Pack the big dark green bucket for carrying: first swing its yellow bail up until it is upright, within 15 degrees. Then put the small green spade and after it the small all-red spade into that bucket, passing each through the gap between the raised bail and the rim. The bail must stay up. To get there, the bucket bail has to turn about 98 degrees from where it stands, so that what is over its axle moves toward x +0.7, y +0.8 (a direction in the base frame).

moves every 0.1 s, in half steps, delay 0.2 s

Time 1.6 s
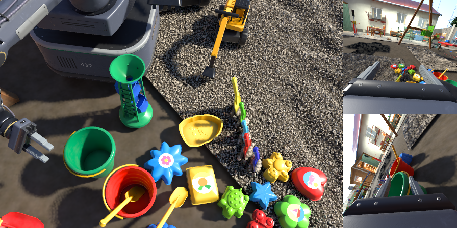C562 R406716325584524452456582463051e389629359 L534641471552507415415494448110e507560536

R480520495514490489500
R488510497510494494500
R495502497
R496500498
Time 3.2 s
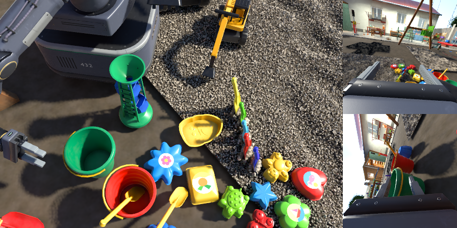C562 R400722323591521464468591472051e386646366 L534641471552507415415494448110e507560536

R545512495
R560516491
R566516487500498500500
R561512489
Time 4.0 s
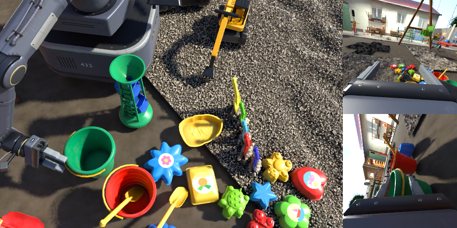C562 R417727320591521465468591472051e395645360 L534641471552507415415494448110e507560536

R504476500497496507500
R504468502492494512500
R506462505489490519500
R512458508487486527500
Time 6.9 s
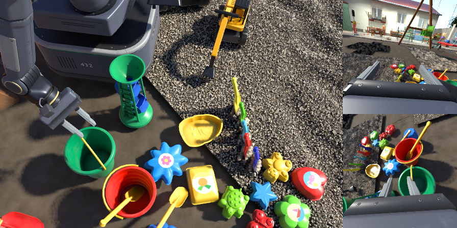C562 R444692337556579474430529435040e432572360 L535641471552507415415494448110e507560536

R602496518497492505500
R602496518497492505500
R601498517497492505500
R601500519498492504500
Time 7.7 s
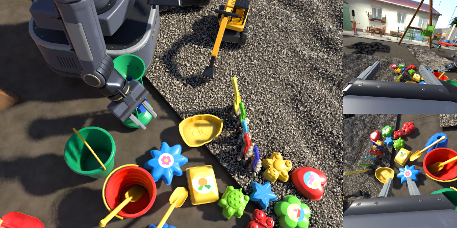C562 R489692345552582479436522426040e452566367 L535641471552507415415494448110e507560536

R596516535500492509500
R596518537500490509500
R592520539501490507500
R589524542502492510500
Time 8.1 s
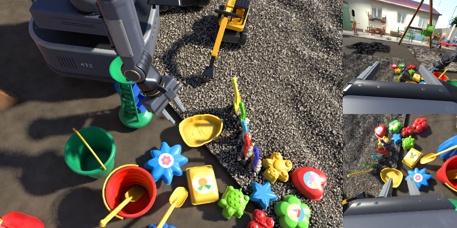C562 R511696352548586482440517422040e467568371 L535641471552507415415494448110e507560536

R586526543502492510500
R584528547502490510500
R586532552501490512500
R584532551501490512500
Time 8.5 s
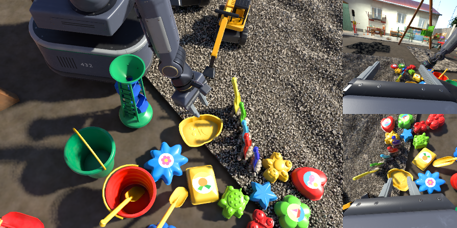C562 R531702362543590487444514418040e483573378 L535641471552507415415494448110e507560536

R581532549504492511500
R581532549504492511500e539552507
R579530549502490510500
R573528546502490510500
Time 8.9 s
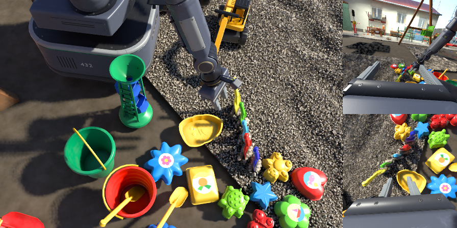C562 R549709373535593492449511415040e495582384 L535641471552507415415494448110e507560536

R556520536503494508500
R535512523502496505500
R518506513
R509502504
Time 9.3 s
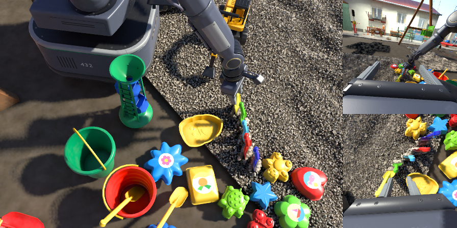C562 R564715382528596495453509412040e502593385 L535641471552507415415494448110e507560536

hold
hold
hold
hold
hold
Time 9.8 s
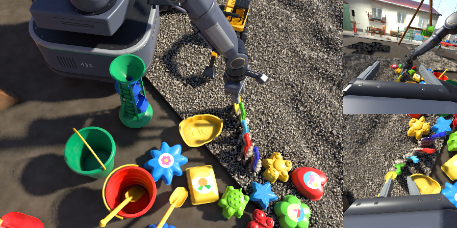C562 R566716383528596495454509412040e503596386 L535641471552507415415494448110e507560536

R506520501498498499500
R515542501
R521556499498498499500
R521560497498498499500
R517554497
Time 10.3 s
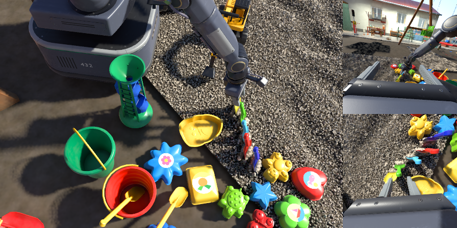C562 R568722383528596495455508411040e505601386 L535641471552507415415494448110e507560536

R512540497498500499500
R507520499
hold
hold
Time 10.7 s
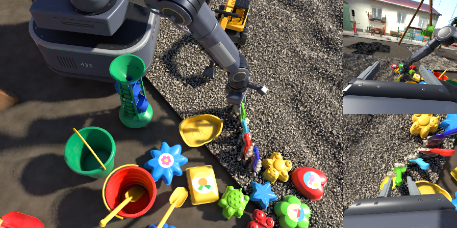C562 R571733382528596494456508411040e508613387 L535641471552507415415494448110e507560536

R500498500500500500461
hold
hold
hold
hold
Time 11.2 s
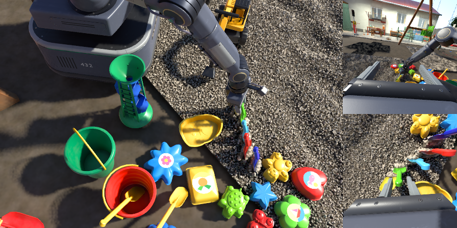C562 R571734382528596494455507411031e508614387 L535641471552507415415494448110e507560536

hold
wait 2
R492480503
R485462504
R481446507
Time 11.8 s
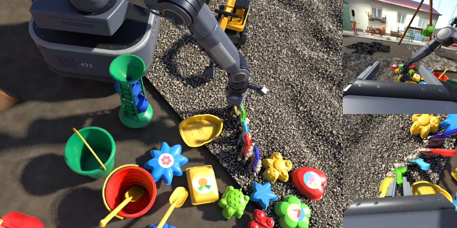C562 R571733382528596494455508411015e508614387 L535641471552507415415494448110e507560536

R478440505
R469424505500502500500e486420511
R462410502498504499500e477404516
R451408486496514500500e472402522
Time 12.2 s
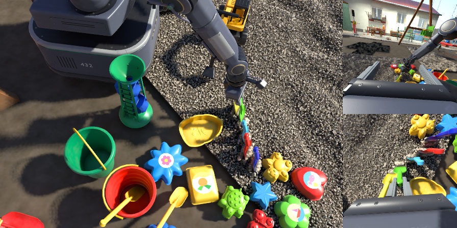C562 R568723383528596494455507411015e506603387 L534641471552507415415494448110e507560536

R445420467494524499500
R443440453490532498500
R443456442490536498500e489450537
R444466440490538498500e494464537
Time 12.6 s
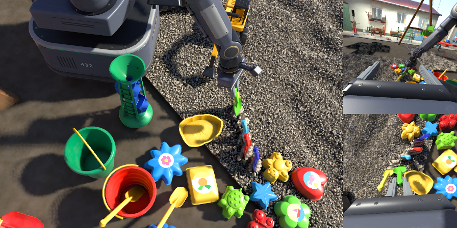C562 R557705380528595488447505416015e500582392 L535641471552507415415494448110e507560536

R442468441488538497500e498470541
R440468445487538498500
R438466444487538498500
R435468447488536497500
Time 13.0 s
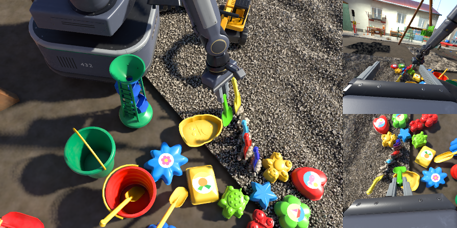C562 R545697368525593473425501433015e498573400 L535641471552507415415494448110e507560536

R429468449490536498500
R427472454492538498500
R423476457492538498500
R421478460492538498500e498494514
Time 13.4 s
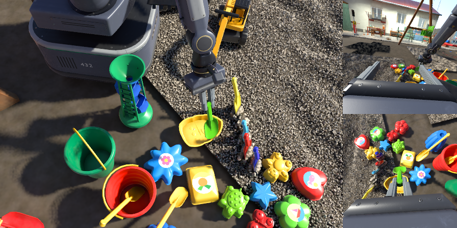C562 R530690356518590460410499457015e498568409 L535641471552507415415494448110e507560536

R417482465494538499500e497494507
R414488470496538500500e496496498
R415492475496538500500e495496491
R412496480498540499500e495498487
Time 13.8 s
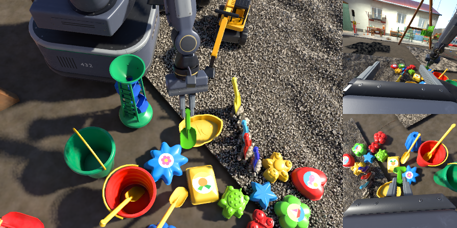C562 R513685347506587452401498485015e497566412 L535641471552507415415494448110e507560536

R412498485501538498500e493500481
R410504488501538498500e489500472
R415508493503538499500e487502467
R419510499504538500500e488502465
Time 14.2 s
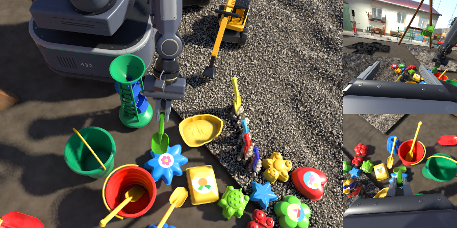C562 R494685342492587451401499514015e496565409 L535641471552507415415494448110e507560536

R415512502504540500500e482500458
R420514506503538499500e479502455
R421514507503538499500e477502456
R423512508504538500500
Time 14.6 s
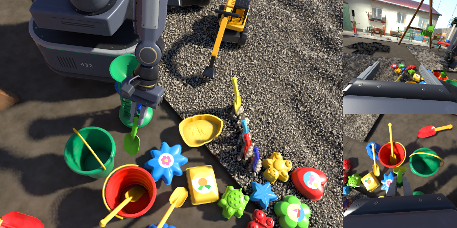C562 R475687341479588458410499543015e493565401 L534641471552507415415494448110e507560536

R429512509505534498500
R447510510504526497500
R463506507503520499500
R480502504
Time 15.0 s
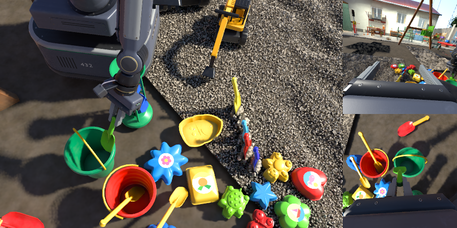C562 R459690343469590468425498566015e487566391 L535641471552507415415494448110e507560536

R493498501500502500500
hold
hold
R493520497496506498500
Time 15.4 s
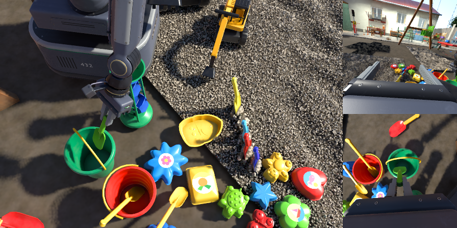C562 R454691344467590472431498572015e485566388 L535641471552507415415494448110e507560536

R485544495495510497500
R477564492495510497500
R473576487495508496500
R471582486
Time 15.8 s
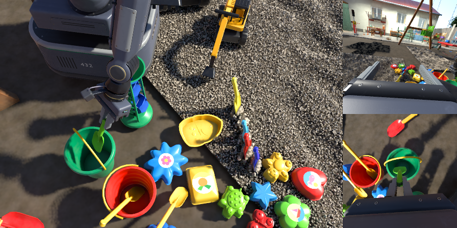C562 R451698343467590471435500576015e489572386 L535641471552507415415494448110e507560536

R471582486498502499500
R471582486e526608477
R471578486
R475572488
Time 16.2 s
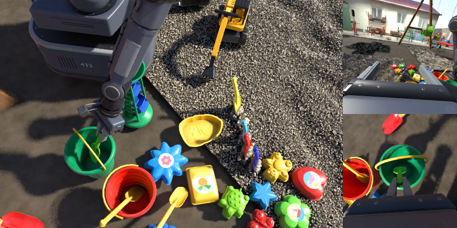C562 R445716340467590471438502578015e497593379 L535641471552507415415494448110e507560536

R479560488
R485544490
R489532495500500500516
R495518497
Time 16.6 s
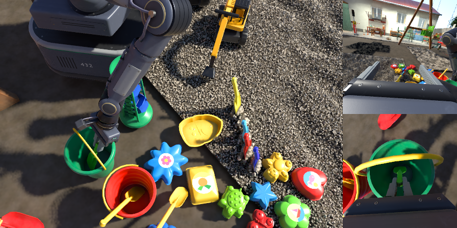C562 R440732337467590471437502578015e499613374 L534641471552507415415494448110e507560536

hold
hold
hold
hold
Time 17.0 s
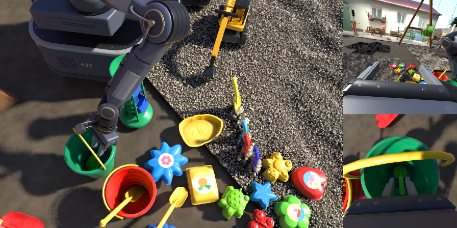C562 R439735337467590471437502578031e498618373 L535641471552507415415494448110e507560536

R507474503
R515448510
R524424514
R535410515498496499512
R549416508498488499500
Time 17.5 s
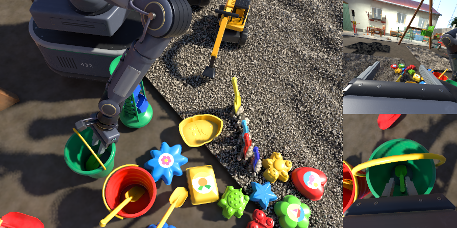C562 R440730337467590471437502578031e499612374 L535641471552507415415494448110e507560536

R564432500498478499500
R574458489498468499500
R575482482498464499500
R577494483498462499500
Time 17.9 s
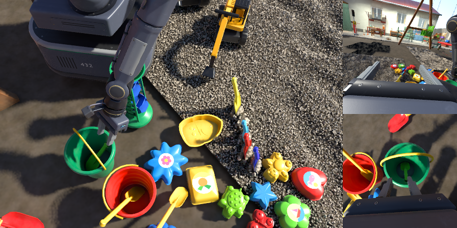C562 R451712339470589467430504572043e500592383 L535641471552507415415494448110e507560536

R580496485496460500500
R581496488496462500500
R582498490496462498500
R584500491496462498500
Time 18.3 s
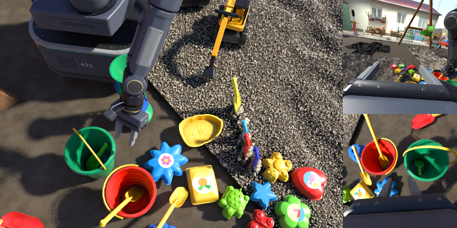C562 R468710335481589458413505549043e506592393 L535641471552507415415494448110e507560536

R584500496496462498500
R585502498498462499500
R584504500498462499500
R587504504496460498500
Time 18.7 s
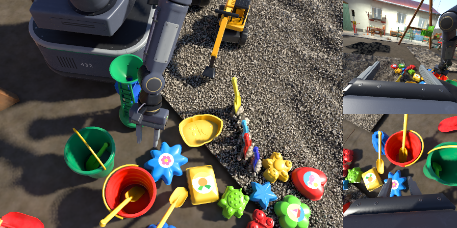C562 R487710334495588452403506521043e511595402 L535641471552507415415494448110e507560536

R583504506496462498500
R584506509496462498500
R587506513496460498500e515526534
R584506515496462498500e512524530
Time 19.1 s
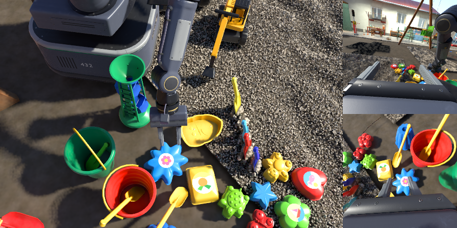C562 R505711334509587451401507492043e514598409 L535641471552507415415494448110e507560536

R584506518496462498500e510524525
R581506521498462499500e509520524
R579504524498462499500
R582506528496460498500
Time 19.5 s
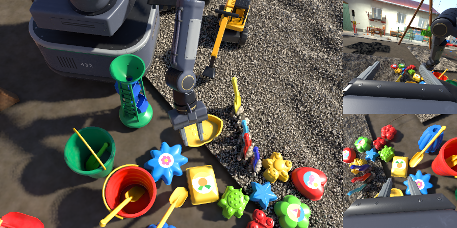C562 R525713338524586454407507463043e517604415 L535641471552507415415494448110e507560536

R579506529496462498500
R577506530496462498500
R575506533498462499500e505522513
R570506533498464499500e504520511
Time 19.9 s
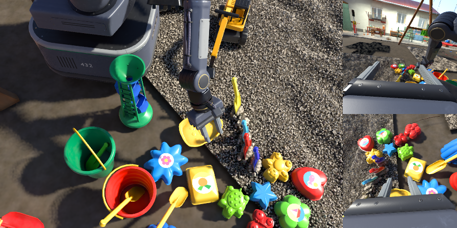C562 R542715343537585461422506438043e518608419 L535641471552507415415494448110e507560536

R566506534498464499500e503520504
R548504525499472497500
R532502517499482497500
R517500510498490499500
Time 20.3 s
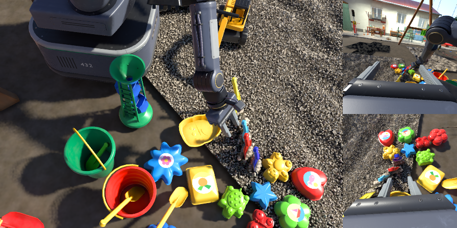C562 R558717351547584472443505418043e519612421 L535641471552507415415494448110e507560536

hold
R502498501
hold
hold
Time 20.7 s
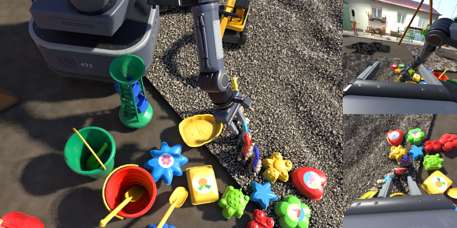C562 R563717353549583476450504413043e519613421 L535641471552507415415494448110e507560536

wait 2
R512518494501498498500
R523538489500498496500
R529550485500498496500
R532552484e495558469
